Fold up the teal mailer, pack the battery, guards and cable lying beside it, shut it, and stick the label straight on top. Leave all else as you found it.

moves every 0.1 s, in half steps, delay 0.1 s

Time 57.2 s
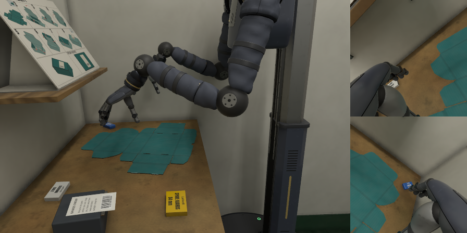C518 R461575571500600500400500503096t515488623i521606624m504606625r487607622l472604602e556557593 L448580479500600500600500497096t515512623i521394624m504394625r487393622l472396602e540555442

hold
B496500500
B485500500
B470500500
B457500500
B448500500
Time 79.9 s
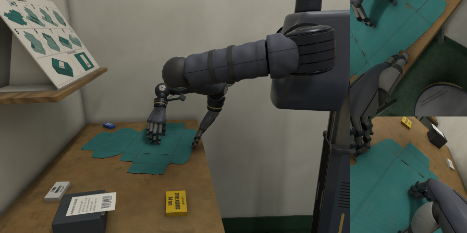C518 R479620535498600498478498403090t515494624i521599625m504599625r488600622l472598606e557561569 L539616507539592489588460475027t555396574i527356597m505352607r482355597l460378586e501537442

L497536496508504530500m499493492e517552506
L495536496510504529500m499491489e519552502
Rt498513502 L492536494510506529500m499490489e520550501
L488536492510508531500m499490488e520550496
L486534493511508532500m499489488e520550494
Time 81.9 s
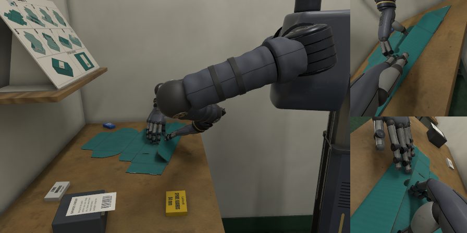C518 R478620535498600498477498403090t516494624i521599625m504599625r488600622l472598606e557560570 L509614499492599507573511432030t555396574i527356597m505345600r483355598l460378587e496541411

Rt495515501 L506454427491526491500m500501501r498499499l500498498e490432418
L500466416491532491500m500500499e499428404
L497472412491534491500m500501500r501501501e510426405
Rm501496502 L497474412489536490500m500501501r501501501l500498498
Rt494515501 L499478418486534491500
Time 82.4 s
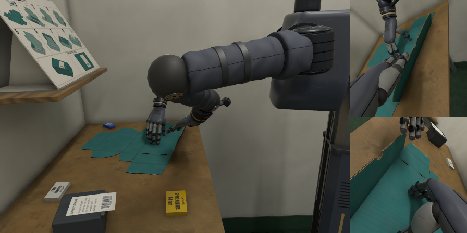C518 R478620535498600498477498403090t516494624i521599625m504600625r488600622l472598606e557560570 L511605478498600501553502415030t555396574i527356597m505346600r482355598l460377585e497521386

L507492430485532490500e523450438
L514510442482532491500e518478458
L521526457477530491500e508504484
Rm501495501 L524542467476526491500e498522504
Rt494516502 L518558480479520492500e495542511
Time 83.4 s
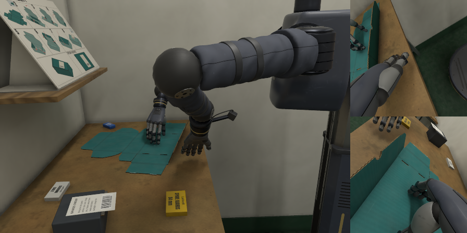C518 R478620535498600498477498403090t516494624i521599625m504599625r488600622l472598606e557560570 L519615457504597475516475405030t555396574i527356597m505347602r482355598l460376584e500523379

hold
Rm502494501
Rt493516501
hold
L493504505
hold
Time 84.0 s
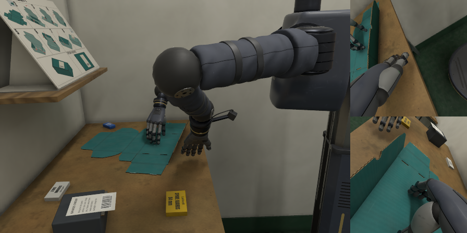C518 R478620535498600498477498403090t515494624i521599625m504599625r488600622l472598606e557560570 L519615457504597474516474405030t555396574i527356597m505347602r482355598l460376584e500523380

L494504504
Rt492516501
hold
Rm501494502
L487508505
Rt492517501 L476518508500502500500
Rm502493502 L463514507
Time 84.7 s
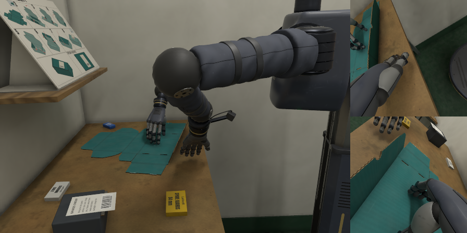C518 R478620535498600498477498403090t515494624i521599625m504599625r488600622l472598606e557560570 L517617458504597474516474405030t555396574i527356597m505347602r482355598l460376584e499524381

L452498504e503496493
L445486500e506490483
L445484498
L443482504500502500500l499500500
L440480514500506500500
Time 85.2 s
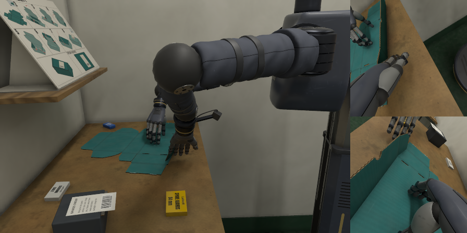C518 R478620535498600498477498403089t515495624i521599625m504599626r488600622l472598606e557560570 L504614458503597475515474404030t555396574i527356597m505347602r483355598l460376585e500520379

L447482519498508499500l499499498
L456484519495508497500
L459486516494506499500r498499498
L461486517494506499500l500499499
Rm501493501 L463488518494508499500r498498497
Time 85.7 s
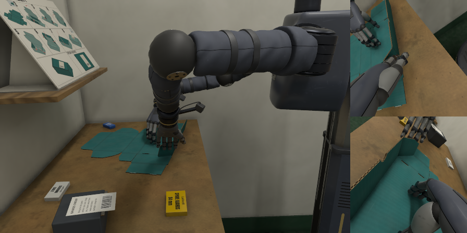C518 R478620535498600498477498403089t515495624i521599625m504599626r488600622l472598606e557560570 L493608462502595470507470405030t555396574i527356597m505347602r483357599l460377586e497515385

L466490521494510499500r498499499
L465490523496510500500l500499498
Rm502493501 L466492526496510500500r500499500e492496531
L465496527494510499500m498498498r501500500e491494538
L463498536491512500500m498498497l500499499
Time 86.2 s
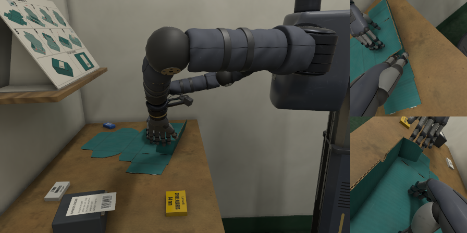C518 R478620535498600498477498403090t515494624i521599625m504599625r488600622l472598606e557560570 L485605467499594465498465406029t555396574i527356597m505348604r482355597l460378586e495514394

L463502540488512501500l500498498
Rt493516501 L463504540488510501500m499497497l500499498
L475504539491510500500m500498498l500499498
L491506542496512498500m501500500
Rt493515501 L506508543496514500500l500499499
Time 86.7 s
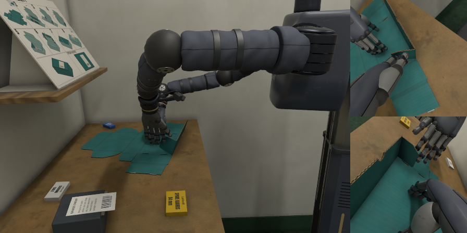C518 R478620535498600498477498403090t515494624i521599625m504599625r488600622l472598606e557560570 L479605477494591458488458410030t555396574i527357597m504346601r482355597l461378587e493516408

L516506541490512502500l499498498
L508478530490506502500m500501501e502480534
Rt493515501 L488438512l499498498e503458504
L462426486496500500500e503452488
L436444463488498501500e502468490
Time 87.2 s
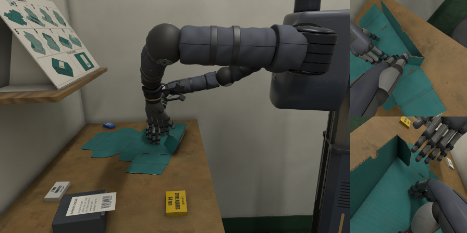C518 R478620535498600498477498403090t515494624i521599625m504599625r488600622l472598606e557560570 L479594481490588453483452414029t555396574i527357597m504347602r482355597l460376584e494509413

L417464451481496502500l500501500
Rm502493502 L408478447479496503500l500501501
Rt494515502 L410498446479496501500
L415520451481498502500
L426544460488500503500
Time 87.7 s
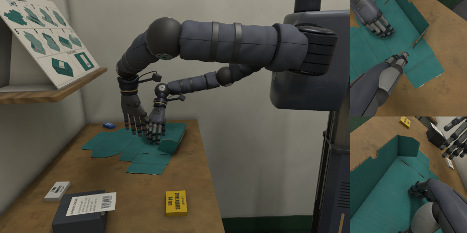C518 R478620535498600498477498403090t515494624i521599625m504599625r488600622l472598606e557560570 L457589466490578438488438423029t555396574i527356597m504347602r482355597l460377585e493510415

Rt494514501 L441566474e497542525
L450578483498500499500
L454580485
L466560488
L482528496
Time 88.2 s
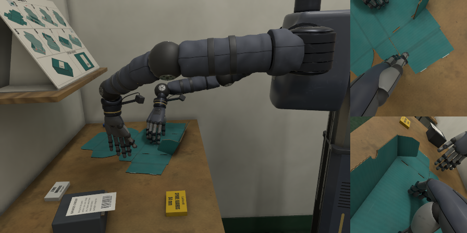C518 R478620535498600498477498403090t515494624i521599625m504598625r488600622l472598606e557560570 L444607459490577436488436424029t555396574i527356597m504347602r482355597l460377585e494524422

hold
Rt494514501
hold
Rm501493501 L494514504
Rt495514502 L493528505
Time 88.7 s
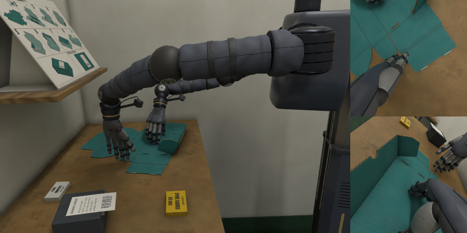C518 R478620535498600498477497403090t515494624i521599625m504598625r488600622l472598606e557560570 L444607459490577437488436424029t555396574i527356597m504347602r482355597l460377585e494525422

L494530513
L495516520500502500500
L499516521500502500500
L499518521503500499500m498498498
L499526511511500496500m498497497
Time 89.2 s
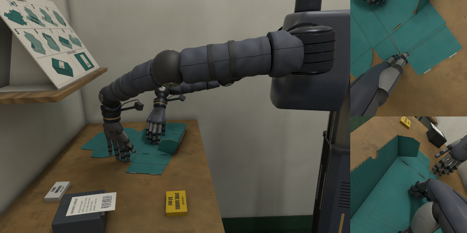C518 R478620535498600498477498403090t515493624i521599625m504598625r488600622l472598606e557560570 L444610463489579440488439422028t555396574i527356597m506350606r482355597l460377585e494528424

Rm502494502 L497534496523500493500
L495540491528500491500
L495540491530502492500m498494494e500524453
Rt496515501m502495501 L496540494532502493500m498493493
L496540498532500493500m498491490
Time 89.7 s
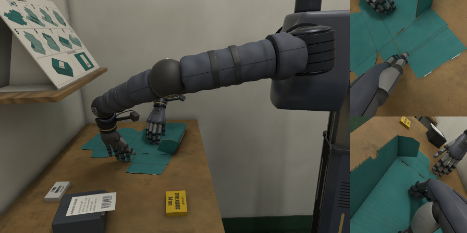C518 R478620535498600498477497403090t515493624i521599625m504598625r488600622l472598606e557560570 L444617460493594466485465408027t555396574i527356597m504352608r482355597l460377585e494533409

L497540501530500492500m499490488
Rm502495502 L496540503532500493500m499489486
Rt497514502 L498540508532500493500
L498538513532502493500
L495534506532502493500
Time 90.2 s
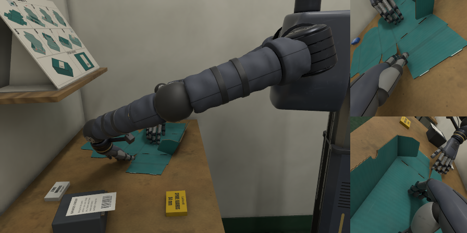C518 R478620535498600498477497403090t515494624i521599625m504599626r488600622l472598606e557560570 L444626461499600497483497401031t555396574i527356597m503344600r482355597l460377585e498547403

L494534504534500494500m500498497
L498524510531498495500m500499497
L499504520529500496500m500499497
L502484532521500497500m501499497
L504470544512500497500m501499497
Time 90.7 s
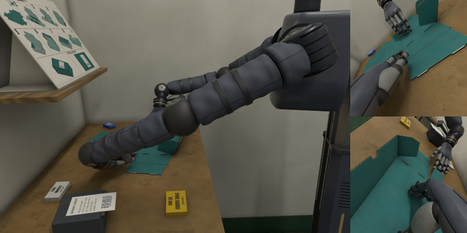C518 R478620535498600498477498403090t515494624i521599625m504599626r488600622l472598606e557560570 L445628466503597525484525405030t555396574i527356597m503347602r482355597l460377585e502555407

L505468554502500496500m501496492e492480494
Rm501495501 L507472561494500499500m501495490e488472501
L508480566488500501500m501498494
L509490569486500502500m501499496
L508504566481500502500m501498497
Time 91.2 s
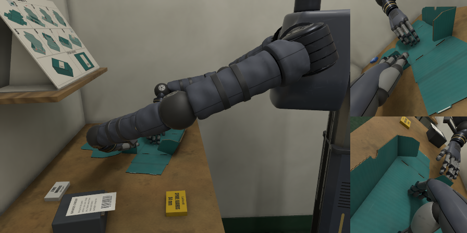C518 R478620535498600498477498403090t515494624i521599625m504598625r488600622l472598606e557560570 L448621481503598519484520403030t555396574i527356597m505345597r482355597l460377585e499550410

L507518561476500504500m500498497
L503496539483500503500
L496448505m500499500
L492428465498500499500m500500502e484448432
L497440441494500499500m500502505e489444421
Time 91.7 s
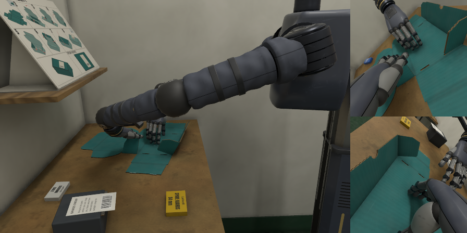C518 R478620535498600498477498403090t515494624i521599625m504599625r488600622l472598606e557560570 L450611484501600507484507402032t555396574i527356597m505343595r482355597l460377585e496541409

L504460436484498501500m500503505e494446429
L511472441475498501500m500502504e492442452
L514478447468498502500m500502504e497438465
L514480447465498503500
L514480447465498503500
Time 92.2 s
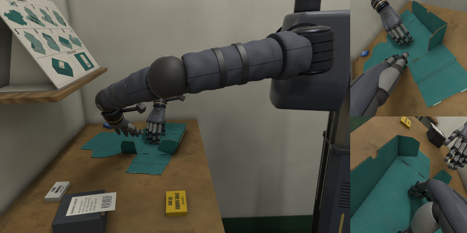C518 R478620535498600498477498403090t515494624i521599625m504599625r488600622l472598606e557560570 L454603468497599484486484402030t555396574i527356597m505346601r482355597l460377585e495525396

L514482447465498503500
L513480449465498503500
L513480449466498502500
L514482447466498502500e504452497
Rm501495502 L514484447465498503500
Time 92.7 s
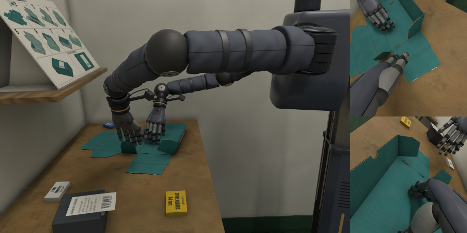C518 R478620535498600498477498403090t515494624i521599625m504599625r488600622l472598606e557560570 L459596451494588454489453412030t555396574i527356597m505346602r482355597l460377585e495512392

L517498446467498504500
L520522445472500502500
L520550450482500500500e502522481
L516572461e503540475
L511562477498500499500e501536483
